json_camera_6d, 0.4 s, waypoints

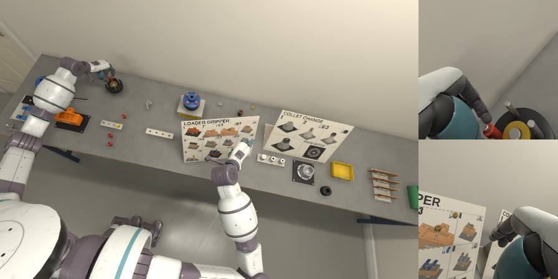R 149 62 987, 12 10 99, 67 -74 -1, 119, tips 21 -14 152, 30 130 154, 6 130 155. L -634 -397 1243, -7 26 96, -56 79 -25, 14, tips 21 -34 154, 23 -83 155, 9 -53 91. Base. Camera 1169, 11 -35 -93
{"right": {"position": [0.149, 0.062, 0.987], "rotation": [-0.735, -0.661, 0.154, 0.668, -0.744, -0.010], "gripper": 0.119, "thumb": [0.021, -0.014, 0.152], "index": [0.030, 0.130, 0.154], "middle": [0.006, 0.130, 0.155]}, "left": {"position": [-0.634, -0.397, 1.243], "rotation": [0.828, 0.554, -0.087, -0.557, 0.792, -0.250], "gripper": 0.014, "thumb": [0.021, -0.034, 0.154], "index": [0.023, -0.083, 0.155], "middle": [0.009, -0.053, 0.091]}, "base": [0.000, 0.000, 0.000]}

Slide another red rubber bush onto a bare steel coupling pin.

{"right": {"position": [0.149, 0.062, 0.987], "rotation": [-0.735, -0.661, 0.154, 0.668, -0.744, -0.010], "gripper": 0.119, "thumb": [0.021, -0.013, 0.152], "index": [0.030, 0.130, 0.154], "middle": [0.006, 0.130, 0.155]}, "left": {"position": [-0.627, -0.418, 1.189], "rotation": [0.828, 0.554, -0.087, -0.557, 0.792, -0.250], "gripper": 0.014, "thumb": [0.021, -0.034, 0.154], "index": [0.023, -0.083, 0.155], "middle": [0.009, -0.053, 0.092]}, "base": [0.000, 0.000, 0.000]}
